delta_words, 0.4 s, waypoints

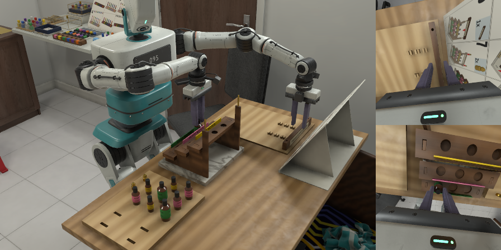R 17 793 1387, 0 100 0, -60 0 -80, 29. L 444 850 1440, 0 100 1, 79 0 -61, 36. Base. Camera 922, -2 51 86, 100 3 0

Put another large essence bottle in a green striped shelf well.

R left 5 up 25 near 10 tipaway 0 open 5 L near 1 tipaway 0 B500500500
